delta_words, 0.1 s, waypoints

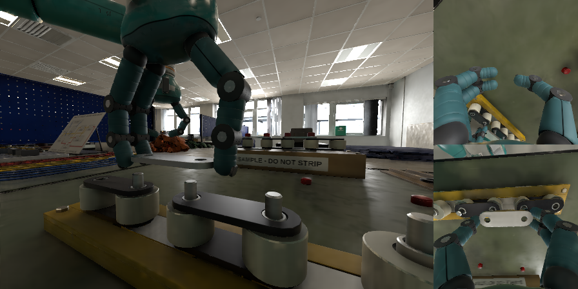R -41 14 140, 0 100 0, -90 0 44, 85, tips 0 -53 146, 12 49 147, -12 49 146. L -133 0 382, -1 100 1, 87 0 49, 25, tips 0 21 130, 12 -20 131, -12 -20 131. Base. Camera 101, 0 5 100, 100 0 0

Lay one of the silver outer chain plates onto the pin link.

R left 8 down 6 near 4 tipaway 0 close 15t500508500i500492500m500493500 L right 0 tipaway 0 close 1t500500500i500500500m500500500 B500500500
